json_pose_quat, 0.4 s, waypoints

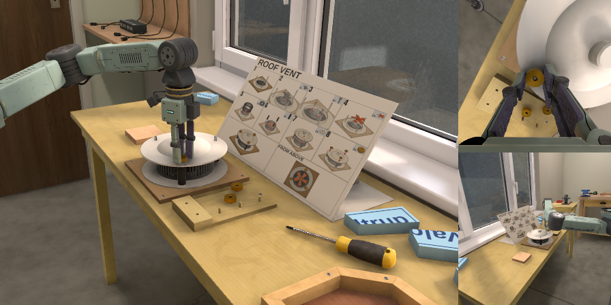R 700 -107 100, 0 0 -100, 81 59 0, 28. Base. Camera 264 -1075 568, 47 79 -40, 86 -50 1
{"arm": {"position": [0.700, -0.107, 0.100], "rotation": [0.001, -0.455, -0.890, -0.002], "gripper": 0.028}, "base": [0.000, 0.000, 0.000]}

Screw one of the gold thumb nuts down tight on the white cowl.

{"arm": {"position": [0.701, -0.106, 0.100], "rotation": [0.001, -0.448, -0.894, -0.002], "gripper": 0.043}}
